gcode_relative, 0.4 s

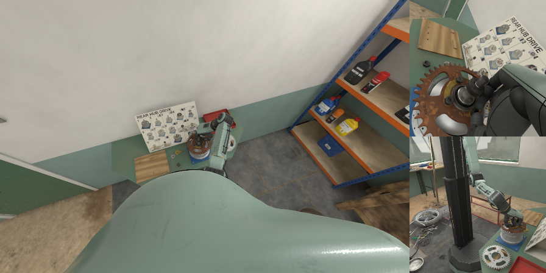R 602 -132 144, 1 0 -100, 51 86 0, 0, tips 23 41 129, 25 68 131, 8 53 77, -14 50 69. Base. Head -14 58. Camera 98 -17 992, 52 -13 -85, -24 -97 0

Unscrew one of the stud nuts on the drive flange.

G91 G1 X0.1 Y-0.1 Z2.7 A0.0 B0.0 C-5.1 S0.0
M100 (thumb) -0.8 -7.6 3.5
M100 (index) -1.6 8.1 4.5
M100 (middle) 0.0 0.5 0.3
M100 (ring) 0.0 0.0 1.2
